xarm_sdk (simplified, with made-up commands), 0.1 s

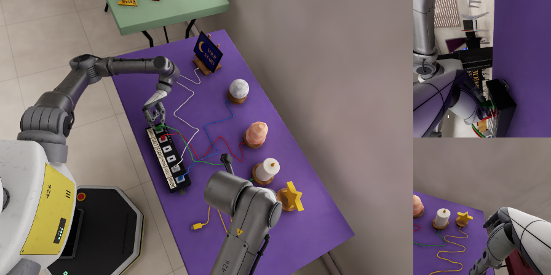R 670 25 334, 0 4 -100, 100 -4 0, 66, tips 9 -5 134, 17 106 136, 6 48 81, -11 44 72. L 371 387 62, 32 -79 -52, 92 39 -3, 5, tips 16 -35 134, 17 -64 136, 7 -49 68, -11 -47 60. Camera 459 -104 1030, 11 42 -90, 99 0 12
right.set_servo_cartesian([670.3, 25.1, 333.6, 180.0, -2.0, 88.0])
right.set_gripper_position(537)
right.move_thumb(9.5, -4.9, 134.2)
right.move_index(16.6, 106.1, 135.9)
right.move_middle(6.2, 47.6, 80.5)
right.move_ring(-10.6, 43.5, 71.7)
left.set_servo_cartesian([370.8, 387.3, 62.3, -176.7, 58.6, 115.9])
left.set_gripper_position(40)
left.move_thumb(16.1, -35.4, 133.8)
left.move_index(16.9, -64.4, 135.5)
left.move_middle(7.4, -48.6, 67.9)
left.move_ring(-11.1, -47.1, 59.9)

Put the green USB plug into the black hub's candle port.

right.set_servo_cartesian([656.6, 19.9, 329.7, 182.0, -12.1, 79.2])
right.set_gripper_position(435)
right.move_thumb(11.5, 4.5, 134.1)
right.move_index(16.6, 96.5, 135.9)
right.move_middle(6.2, 47.5, 80.3)
right.move_ring(-10.6, 43.6, 71.4)
left.set_servo_cartesian([370.4, 387.7, 61.3, -176.7, 58.5, 115.9])
left.set_gripper_position(44)
left.move_thumb(16.2, -35.1, 133.6)
left.move_index(16.9, -64.7, 135.3)
left.move_middle(7.2, -48.0, 68.6)
left.move_ring(-11.1, -47.1, 59.8)
